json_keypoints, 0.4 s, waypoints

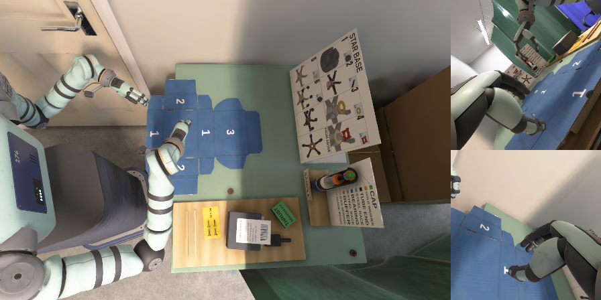R 495 48 154, 9 24 -97, 67 70 24, 36, tips 13 15 104, 18 64 106, 4 64 105. L 381 239 86, 42 -39 -82, -61 55 -57, 49, tips 13 -8 105, 18 -71 105, 4 -70 106. Base. Camera 493 -245 930, 15 24 -96, 94 -33 7
{"right": {"points": [484.7, 19.0, 270.3, 476.6, 28.4, 147.7, 514.4, 67.8, 161.1], "thumb": [12.8, 14.9, 104.3], "index": [17.9, 63.7, 105.5], "middle": [3.8, 63.6, 104.9]}, "left": {"points": [330.4, 285.4, 184.8, 359.8, 257.7, 66.6, 401.9, 219.6, 106.3], "thumb": [12.9, -8.3, 104.6], "index": [17.7, -70.5, 105.2], "middle": [3.9, -70.0, 105.8]}, "base": [0.0, 0.0, 0.000]}

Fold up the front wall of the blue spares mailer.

{"right": {"points": [504.5, 87.0, 187.4, 478.3, 53.9, 71.6, 512.3, 98.5, 64.9], "thumb": [13.0, 15.4, 104.3], "index": [17.9, 63.4, 105.5], "middle": [3.9, 64.2, 105.3]}, "left": {"points": [327.6, 248.2, 156.3, 357.0, 220.9, 38.0, 399.7, 183.0, 77.8], "thumb": [13.0, -8.4, 104.6], "index": [17.7, -70.8, 105.2], "middle": [3.8, -70.2, 105.8]}}
